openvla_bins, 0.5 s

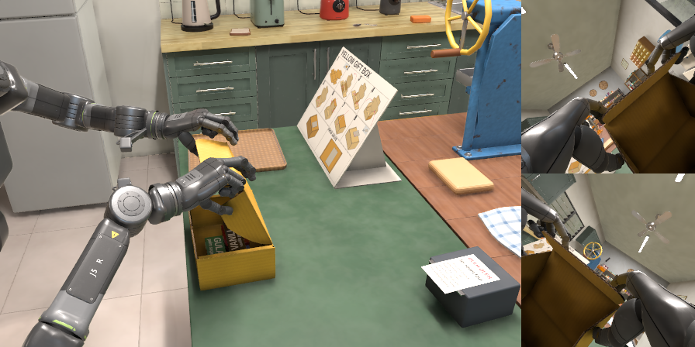R -44 35 933, 65 35 67, 49 -87 -2, 61, tips 15 8 124, 24 84 125, 6 85 125, -10 40 66, -21 39 60. L -85 -54 1093, 77 61 21, -62 60 51, 61, tips 16 -9 125, 24 -84 125, 6 -84 125, -10 -41 66, -21 -39 59. Base. Camera 688, -3 -87 -49

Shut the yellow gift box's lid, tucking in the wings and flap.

125 132 123 128 128 128 157 128 129 129 128 128 128 128 128 128 128 128 128 128 128 128 126 132 122 127 127 126 157 128 127 128 128 128 128 128 128 128 128 128 128 128 128 128 128 128 128
